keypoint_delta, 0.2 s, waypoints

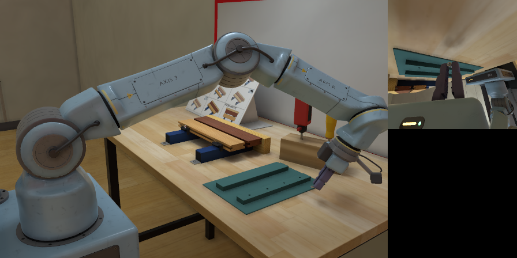R 302 383 760, -44 89 10, -21 0 -98, 8. Base. Camera 431, 0 31 95, 100 0 0

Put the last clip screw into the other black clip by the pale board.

R482495512512506492516507506 B500500500
